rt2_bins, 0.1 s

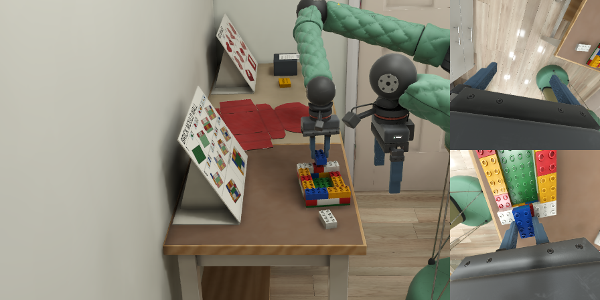R 609 42 79, 0 -1 -100, 100 4 0, 30. L 562 613 311, 0 0 -100, 0 -100 0, 110. Camera 870 1673 894, 2 -90 -43, -100 1 -6

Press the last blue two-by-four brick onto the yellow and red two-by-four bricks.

0 119 140 128 128 129 127 255 128 128 128 128 128 128 0
